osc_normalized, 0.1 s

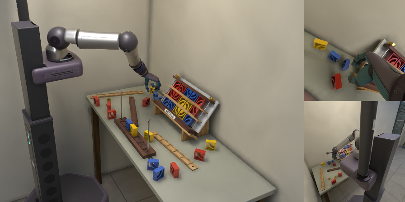R 627 -27 120, 4 -1 -100, 96 -27 4, 35, tips 15 22 124, 24 71 125, 6 72 125, -10 40 66, -21 39 59. Base. Camera -419 -1515 960, 51 73 -45, 83 -56 4

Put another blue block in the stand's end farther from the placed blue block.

[0.101, 0.080, -0.043, 0.001, 0.002, -0.010, 0.27, 0.000, 0.000, 0.000, 0.000, 0.000, 0.000, 0.000, 0.000, 0.000, 0.000, 0.000, 0.000, 0.000, 0.000, 0.000, 0.000, 0.000, 0.000]
